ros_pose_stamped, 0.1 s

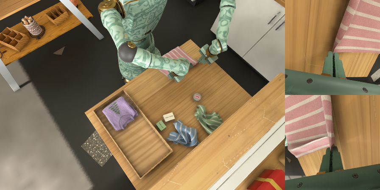R 543 -110 42, -22 5 -97, 98 0 -22, 3. L 571 123 40, -22 -5 -97, -97 0 22, 2. Base. Camera 815 -543 1011, -28 20 -94, 61 79 -1
right_pose: {position: {x: 0.5429, y: -0.1104, z: 0.0423}, orientation: {x: -0.703, y: -0.702, z: 0.060, w: 0.098}}
right_gripper: {position: 0.0031}
left_pose: {position: {x: 0.5707, y: 0.1228, z: 0.0396}, orientation: {x: 0.703, y: -0.701, z: -0.064, w: 0.096}}
left_gripper: {position: 0.0022}
base: {forward: 0.0000, left: 0.0000, turn_left: 0.000}

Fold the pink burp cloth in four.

right_pose: {position: {x: 0.5479, y: -0.1111, z: 0.0420}, orientation: {x: -0.707, y: -0.699, z: 0.055, w: 0.093}}
right_gripper: {position: 0.0000}
left_pose: {position: {x: 0.5757, y: 0.1237, z: 0.0388}, orientation: {x: 0.704, y: -0.702, z: -0.060, w: 0.089}}
left_gripper: {position: 0.0000}
base: {forward: -0.0001, left: 0.0000, turn_left: 0.000}
